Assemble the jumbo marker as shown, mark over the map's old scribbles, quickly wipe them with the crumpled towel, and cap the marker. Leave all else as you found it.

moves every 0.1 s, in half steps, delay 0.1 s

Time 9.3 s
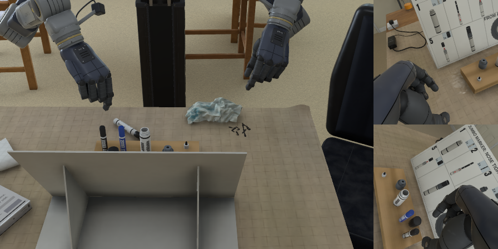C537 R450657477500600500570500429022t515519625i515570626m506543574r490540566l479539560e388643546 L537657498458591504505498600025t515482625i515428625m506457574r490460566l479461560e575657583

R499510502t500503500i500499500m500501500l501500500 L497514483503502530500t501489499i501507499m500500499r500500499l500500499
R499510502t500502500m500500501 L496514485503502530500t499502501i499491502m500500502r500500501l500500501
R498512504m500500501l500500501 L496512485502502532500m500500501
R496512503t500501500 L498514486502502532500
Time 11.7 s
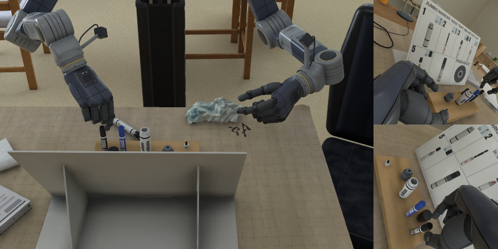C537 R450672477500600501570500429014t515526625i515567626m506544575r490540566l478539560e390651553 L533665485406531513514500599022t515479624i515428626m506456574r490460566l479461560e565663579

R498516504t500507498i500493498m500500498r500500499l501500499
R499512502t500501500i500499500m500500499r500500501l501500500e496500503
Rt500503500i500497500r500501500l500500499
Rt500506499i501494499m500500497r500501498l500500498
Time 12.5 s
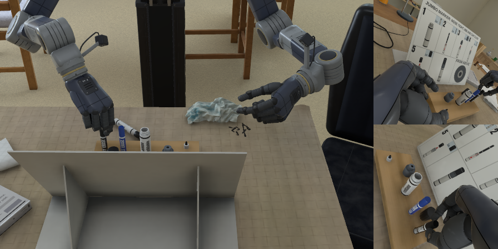C537 R450677477500600500570500429006t515531624i516562625m506543574r490541566l479539560e390652554 L533665485406531513514500599022t515479624i515428626m506456574r490460566l479461560e565663579

Rt499503500i500496500m500500501r500499500l501500500
Rt500499500i500501500
Rt501503499i501497498m500500499l501500500
Rt501508498i501493497m500500497r500500497l500500498
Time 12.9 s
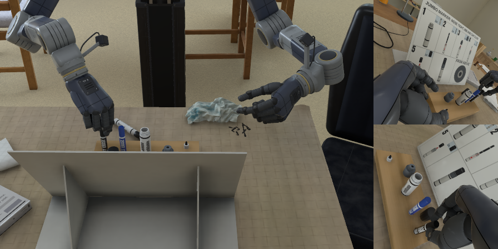C537 R450677477500600500570500429004t515533624i516560626m506543575r490540566l479539559e390652554 L533665485406531513514500599022t515479624i515428626m506456574r490460566l479461560e565663579

Rt501510497i501491497
Rm500500497r500500497l501500497
Rm500500497r500500497
Rm500500497r500500497l501501497
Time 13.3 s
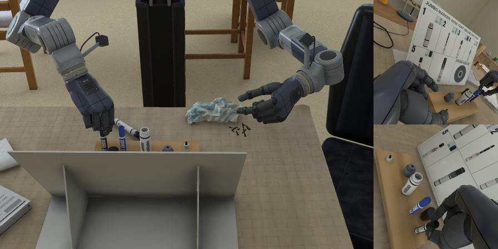C537 R450677477500600501570500429002t515534624i516558624m506544571r490540563l479539557e390652554 L533665485406531513514500599022t515479624i515428626m506456574r490460566l479461560e565663579

Rm500500497r500500497
hold
R499494502m500500497r500501497l500500498
R499488502
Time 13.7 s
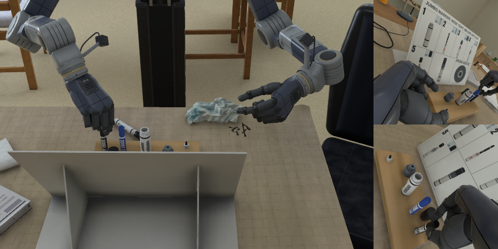C537 R450677477500600501570500429002t515534623i516559624m507544568r490540560l479540554e390652554 L533665485406531513514500599022t515479624i515428626m506456574r490460566l479461560e565663579

R499476502m500500497l500501498
R498466504
R499450502m500501498r499501499l500501499
R499434502
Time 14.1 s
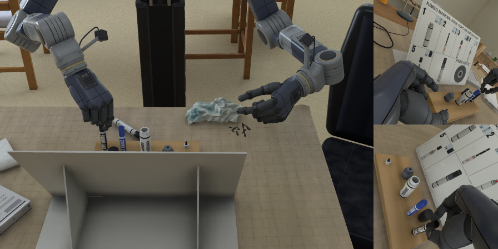C537 R450672477500600500570500429002t515534623i516559624m507544565r490541557l479541552e390650553 L533665485406531513514500599022t515479624i515428626m506456574r490460566l479461560e565663579

R501418503
R503406504m500500499r500502499l500501499
R517412502e496448454
R538430501
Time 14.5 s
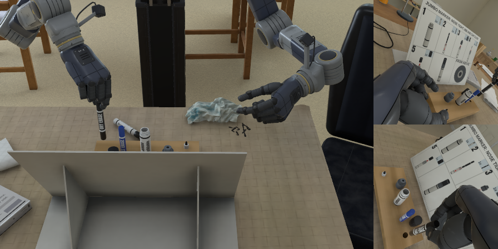C537 R450655477500600500570500429002t515535623i516559624m507545564r490542557l478541551e388643546 L533665485406531513514500599022t515479624i515428626m506456574r490460566l479461560e565663579

R560454500
R580476501
R580496499
R569508500
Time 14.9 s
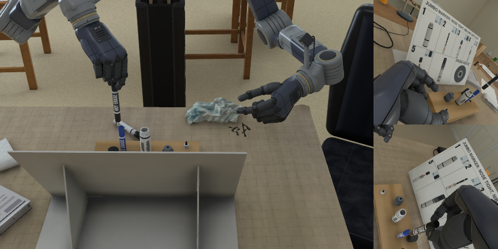C537 R463645477500600501570500429002t515535623i516559624m507545563r490543556l478542551e393635536 L533665485406531513514500599022t515479624i515428626m506456574r490460566l479461560e565663579

R550514502
R530518503
R513518502
R502512501
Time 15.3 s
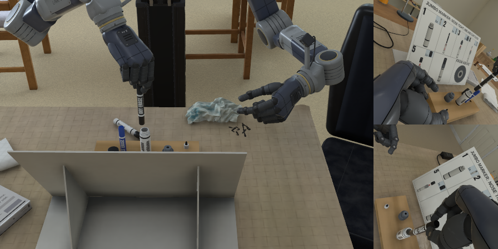C537 R475648477500600501570501429002t515535623i516559624m507545563r490543556l478542551e400635533 L534665485406531513514500599022t515479624i515428626m506456574r490460566l479461560e565663579

R499506502
hold
hold
hold
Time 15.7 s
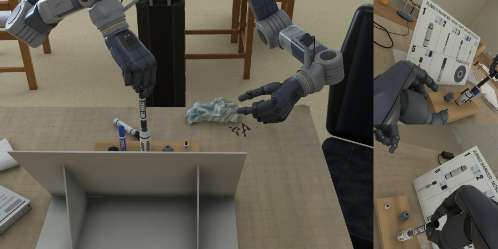C537 R475649476500600501570500429002t515535623i516559624m507545563r490543556l478542551e401636533 L534665485406531513514500599022t515479624i515428626m506456574r490460566l479461560e565663579

R496500503
R496502503498502499500
R498502504
R499504502498500499500e496498500
R499506502
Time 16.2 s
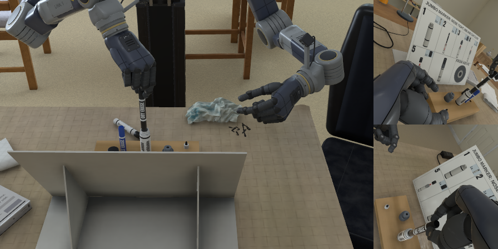C537 R475650477500600500570500428002t515535623i516559624m507545563r490543556l478542551e400637534 L533665485406531513514500599022t515479624i515428626m506456574r490460566l479461560e565663579

R499508502
R498514504
R498520504
R499532502
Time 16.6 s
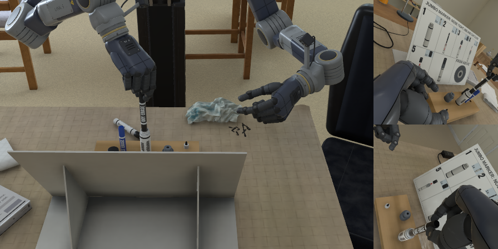C537 R475653477500600499570499428002t515535623i516559624m507545563r490543556l478542551e400638534 L534665485406531513514500599022t515479624i515428626m506456574r490460566l479461560e565663579

R499542502
R498548504
R498550504
R497550501
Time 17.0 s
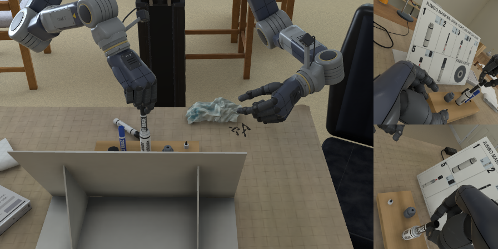C537 R475663477501600500570499428002t515535623i516559624m507545563r490543556l478542551e400642538 L534665485406531513514500599022t515479624i515428626m506456574r490460566l479461560e565663579

R497546501
R499538502
R498530504
R498518504e497502505
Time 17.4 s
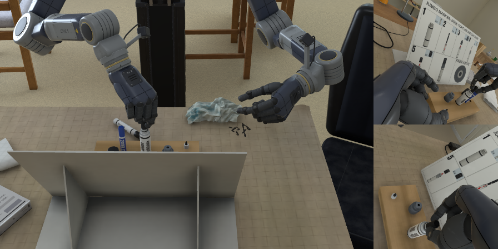C537 R475673477501600500570499428002t515535623i516559624m507545563r490543556l478542551e400648543 L534665485406531513514500599022t515479624i515428626m506456574r490460566l479461560e565663579

R499510502
hold
hold
hold
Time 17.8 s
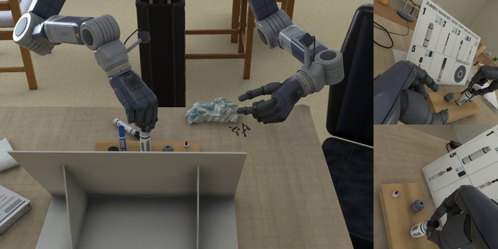C537 R475674476501600499570499428002t515535623i516559624m507545563r490543556l478542551e400648543 L533665485406531513514500599022t515479624i515428626m506456574r490460566l479461560e565662579

Rt501504499i501496499
Rt500499500i500499500
R499490502t500498500i500501500
R499476502t500497500i500503500
R498466504t500497500i500504500
R498466504t500492500i499509500m500500502r500499502l500499501
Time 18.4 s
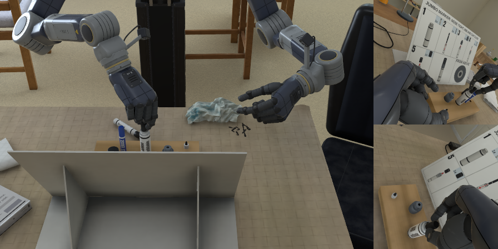C537 R475671476501600499570499428006t515532624i516561625m507545563r490543556l478542551e400647542 L533665485406531513514500599022t515479624i515428626m506456574r490460566l479461560e565662579

R499474502t500484501i499516501m500497504r500497503l501497503
R499486502i499514501m500499507r500498506l500499504
Ri500509500m500500506r500499504l500499503
Rt500496500i500504500m500501506l500499505
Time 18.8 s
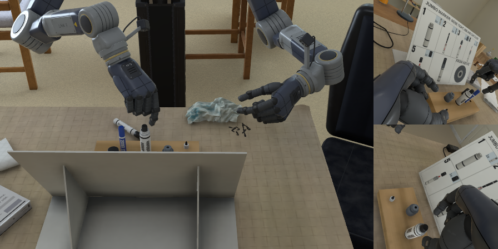C537 R475667476501600499570499428028t515517625i515577626m507543568r490540561l478540554e400645540 L534665485406531513514500599022t515479624i515428626m506456574r490460566l479461560e565662579

Rm499500504r500500502
Ri500502500m499500503r500500502l500500501
Rt500494501i502507501m499501510r500500502
Rt500485501i504516501m499512533r500500502
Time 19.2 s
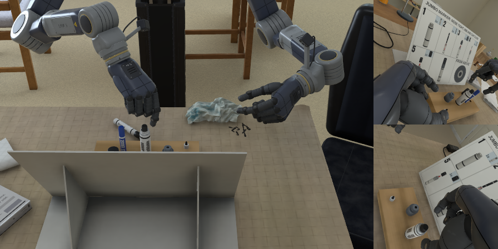C537 R475667477501600499570499428034t515513625i515581626m506543576r490540563l478539557e400645540 L533665485406531513514500599022t515479624i515428626m506456574r490460566l479461560e565662579

Rt500478499i507522499m499540547r500500502l501500501
Rt500480497m501554538r500500502l501500502
Ri505510498m501548518
Rt500494499m501527503l500500502
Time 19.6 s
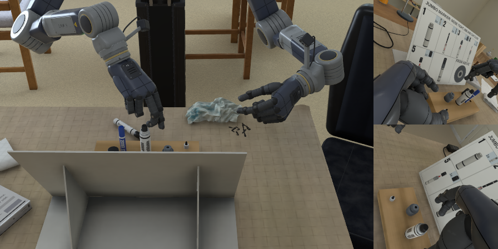C537 R475667477501600499570499428094t515490623i523604625m506595626r490540566l479539559e400645540 L533665485406531513514500599022t515479624i515428626m506456574r490460566l479461560e565662579

Rm501512500
hold
R499498502t500509502i500496501m500496500
R502498501500494500500t500516502i500488501m500488500
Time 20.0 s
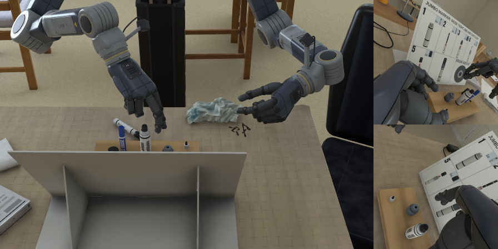C537 R475667476501600499570499428096t515490624i524604625m506605626r490540566l478539560e400645540 L533665485406531513514500599022t515479624i515428626m506456574r490460566l479461560e565662579

R504498500500486500500t500515501i500487501
R509498500500476500500t500510500i500489500m500489500
R513498497500468500500t500509500i500490500m500488500
R513500495500462500500t500511500i500490500m500488500
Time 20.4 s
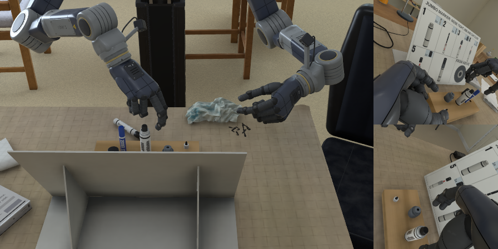C537 R477667476500600500579500438071t515505625i524590626m506592626r490540566l478539560e400644539 L533665485406531513514500599022t515479624i515428626m506456574r490460566l479461560e565662579

R515500496500460500500t500511500i500490500m500488500
R515498496498458499500t500509500i500489500m500488500
R515500496498458499500t500501499i500498499m500498499
R516504495500460500500t501513498i499492499m500493498r500500498l501500498
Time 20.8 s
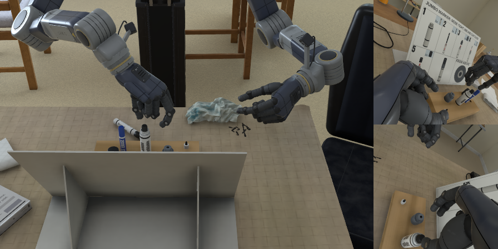C537 R480667475500600499594499465044t515517625i524577626m506576626r490540566l478539560e403640535 L534665485406531513514500599022t515479624i515428626m506456574r490460566l479461560e565662579

R518504495500460500500t500500499i500499500m500499500r499500500l501500500
R518506495500458500500t500511498i499492499m500492499r500500499l500500499
R518510495500458500500t499497501i501500500m500500501r500500501l500500501
R518512495500460500500t500508499i500496499m500497499r500500499l500500499
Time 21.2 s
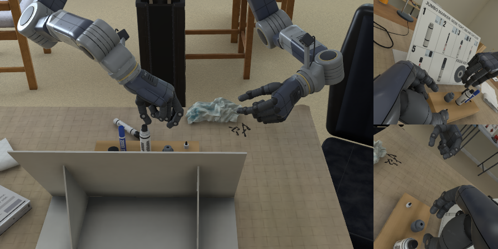C537 R485668473500600500600500496032t515525623i523571625m506571624r490540565l479539559e409635529 L534665485406531513514500599022t515479624i515428626m506456574r490460566l479461560e565662579

R518514495500462500500t500495501i501502501m500502501r500500501l500500501
R513522497498470499500
R507534499498480499500m500502501
R502542501500490500500i500501500e518498495
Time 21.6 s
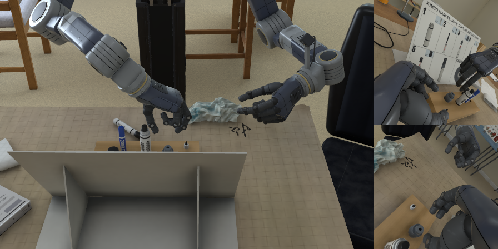C537 R488673472500600500598500521036t515521624i524573626m506573625r490540566l478539560e419630525 L534666485406531513514500599022t515479624i515428626m506456574r490460566l479461560e565662579

R499542502
R497532501
R498518504
R498508504
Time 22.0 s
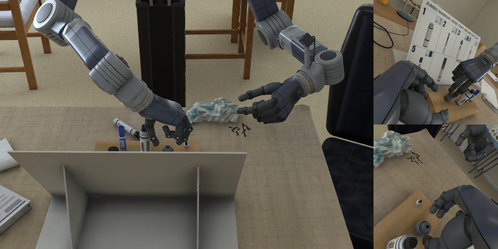C537 R489681472500600500597500524038t515520624i524573625m506573625r490540566l478539560e421631525 L534665485406531513514500599022t515479624i515428626m506456574r490460566l479461560e565663579

hold
hold
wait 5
R496502503
R496510503
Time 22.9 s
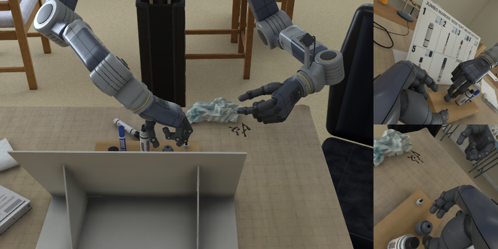C537 R489682472500600500597500524038t515520624i524573625m506573625r490540566l478539560e421632526 L534665485406531513514500599022t515479624i515428626m506456574r490460566l479461560e565663579

R496518503
R498522504
R498524504
R498524504t500501500i500499500m500499500
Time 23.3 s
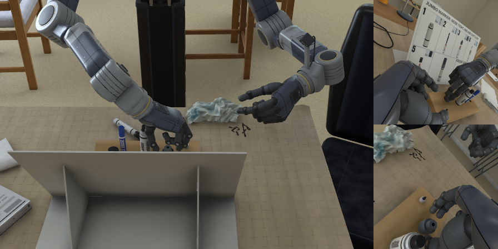C537 R488686472500600500597500524038t515520624i524573625m506573625r490540566l478539560e422633526 L534665485406531513514500599022t515479624i515428626m506456574r490460566l479461560e565663579

R499518502t500506499i499497499m500497499r500500499l501500499
R499512502t500502500i500498500m500498500r500500499l501500500
R498506504t500507499i500497499m500497499l500500499
Rt500499500i500500501m500500501r500500501l500500501
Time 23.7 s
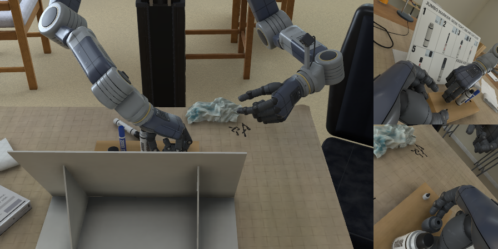C537 R489690472500600500597500524032t515524624i524571625m506571625r490540565l479539559e423634527 L534665485406531513514500599022t515479624i515428626m506456574r490460566l479461560e565663579

Rl500500501
Rt500501501i500498501m500497501
Ri500494500m500494500
Rt500504500i500493499m500494499l500500499
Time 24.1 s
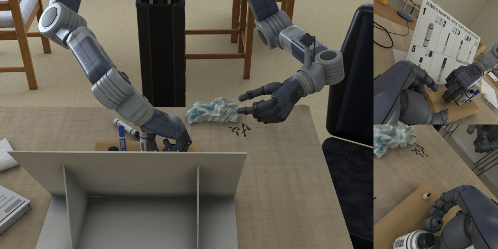C537 R488690472500600500597500524030t515525624i524570626m506569626r490540566l479539560e423634527 L534665485406531513514500599022t515479624i515428626m506456574r490460566l479461560e565663579

Rt500505500i500494499m500495499
Rt500502500m500499500
Rt501512497i499494499m500494498r500500498
Rt502525491i498489496m499488495r500500497l501500497
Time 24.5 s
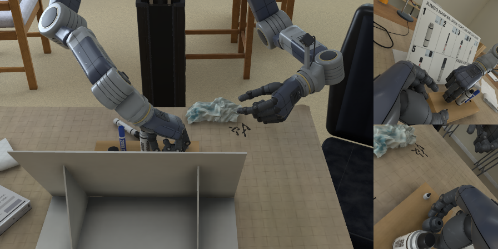C537 R489690472500600500597500524023t515527625i524564625m506565626r490540566l478539559e423634527 L534665485406531513514500599022t515479624i515428626m506456574r490460566l479461560e565663579

Rt503530488i498486495m499485493r500500497
Rt502526490i498487495m499486494r500500497
Rt501522493i498488497m500487495r500500497l501501498
Rt501519494i498490497r500500497l501501498
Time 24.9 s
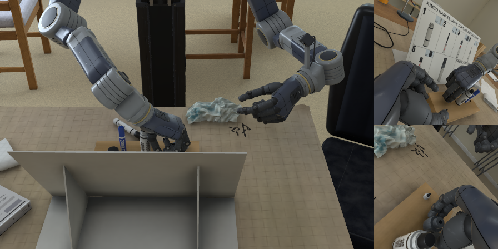C537 R489690472500600500597500524018t516530624i524562625m506564625r490540563l479539556e423634527 L534665485406531513514500599022t515479624i515428626m506456574r490460566l479461560e565663579

Rt501518494i498491497m500488495r500500497l500500498
Rt500513496i499494498m500492497r500500497l500500498
Rt500511497i499495499m500493498l500500498
R497490501i499495499r500501497l500501498
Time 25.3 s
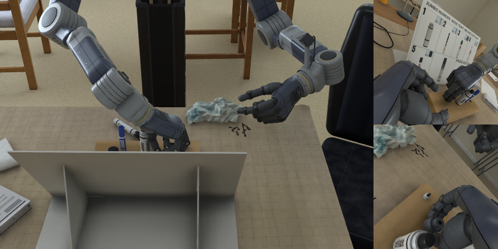C537 R489690472500600500597500524020t516529624i524562625m506564625r490540559l479540553e423634527 L534665485406531513514500599022t515479624i515428626m506456574r490460566l479461560e565663579

R497480501t500511497l500501498
R498460504
R498438504t500510497i499495498m500493497r500501499l500501499
R496418503500498500500
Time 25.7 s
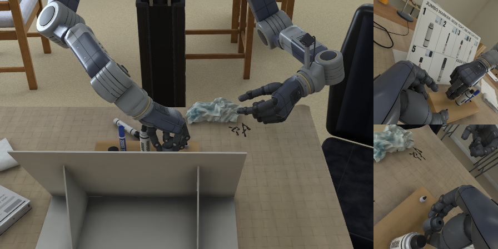C537 R489684472500600500597500524020t516529624i524563625m506564626r490541557l478541551e422633526 L534666485406531513514500599022t515479624i515428626m506456574r490460566l479461560e565663579

R490410506500494500500i499496499r499502499e486462484
R473420514500480500500t500513497i499495499m500493497
R453440519500468500500t500517495i499493498m500491496
R445466522500460500500t501519494i499492497m500490496 L495500502
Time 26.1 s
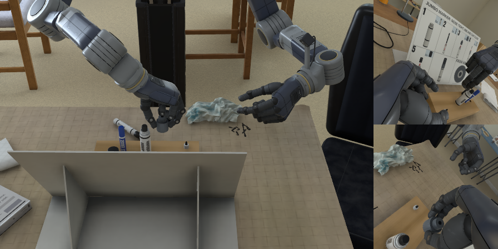C537 R485667473500600499594500534020t515528624i524562625m506564625r490543556l478542551e419627524 L534665485406531513514500599022t515479624i515428626m506456574r490460566l479461560e565663579

R445490522500460500500t501520494i499491497m500489496 L491500500
R461508516502472501500t502521494 L475504497500498500500
R480516510502486501500 L454510493500496500500e487508503
R493516505t501519494 L428516487500494500500e478512505
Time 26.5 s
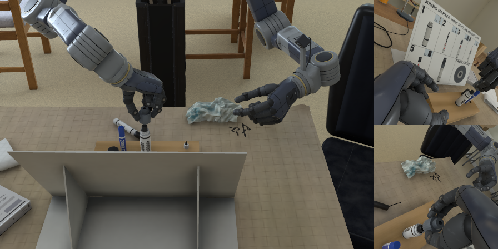C537 R475666476500600500583500555019t515529624i524562625m507564626r490543556l478542551e416624523 L530667484406531512513500599022t515479624i515428626m506456574r490460566l479461560e564663579

R498512504t501517495i498493498 L409520482500490500500e467516504
R498506504t501516495i498494498m499491496 L399522479501490498500
Rt501515496 L399522479501490498500
Rt501514496i499494498 L404522482500490500500
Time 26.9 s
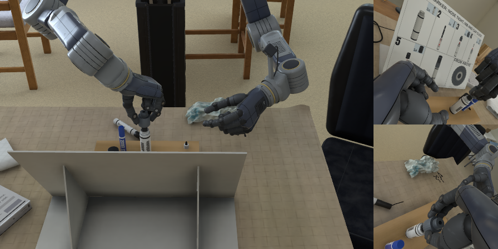C537 R475668477500600500583500556019t515529624i524562625m506564625r490543556l478542551e416625523 L508672479405531506506499600022t515479624i515428626m506456574r490460566l479461560e556667579

Rt501513496 L413522486500492500500
Rt501514496 L428520493
L441520498500496500500
Rt501516495 L450518502
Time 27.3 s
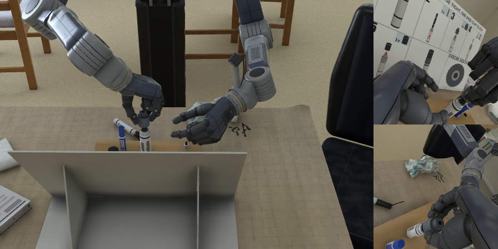C537 R475668477500600500583500556019t515529624i524562625m506564625r490543556l478542551e416625523 L493676476405531503503499600022t515479624i515428626m506456574r490460566l479461560e552668579

L457514506
Rt501517495i498493498m500491496 L469510505
Rm500490496 L479508503
Rt501517495
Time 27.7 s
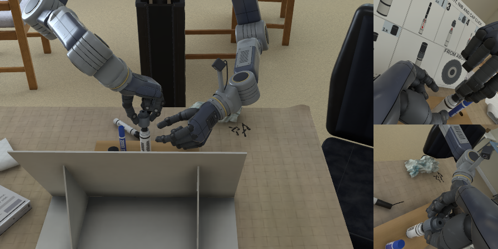C537 R475668477500600500583500556019t515529624i524562625m506564625r490543556l478542551e416625523 L485679476405531502502499600022t515479624i515428626m506456574r490460566l479461560e549669579

L496500503
hold
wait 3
L500496504
hold
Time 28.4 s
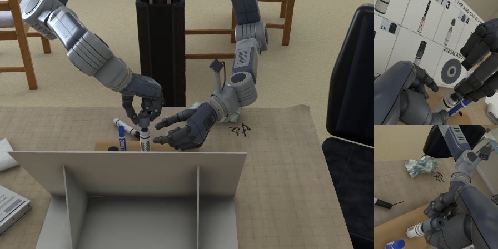C537 R475668477500600500583500556019t515529624i523562625m506564625r490543556l478542551e416625523 L484680476405531502501499600022t515479624i515428626m506456574r490460566l479461560e548669578

hold
hold
R499500502 L496500503e510496494
R501502503501500498500 L493502501
R500502504 L488502501
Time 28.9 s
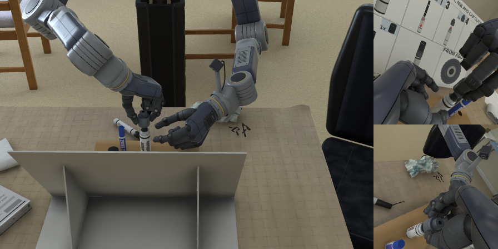C537 R475668477500600500583500556019t515529624i523562625m506564625r490543556l478542551e416625523 L484679477405531502501499600022t515479624i515428626m506456574r490460566l479461560e549669579

R500504504501500498500 L484504501
R498508504 L483504503
R498514504 L483504503
R499514502 L483504503
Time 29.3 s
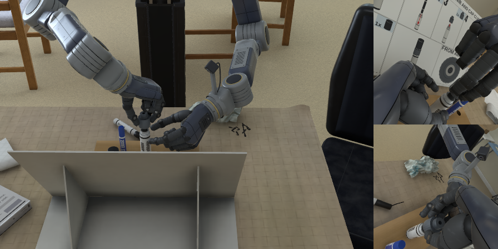C537 R475669477501600501583499556019t515529624i523562625m506564625r490543556l478542551e416626524 L481680476405531502501499600022t515479624i515428626m506456574r490460566l479461560e549669578

R501510503 L483504503
R501508503 L486504502
R498506504 L487504500t500496500i500505500
R498504504 L490502502t500495500
